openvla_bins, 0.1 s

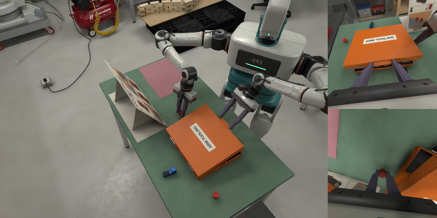R 95 19 1339, -12 75 65, 69 53 -49, 26. L 316 62 1189, -49 75 45, -48 -66 58, 70. Base. Camera 1087, -5 -63 -77

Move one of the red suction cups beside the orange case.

128 129 130 128 128 128 2 128 128 128 128 128 128 123 128 128 128
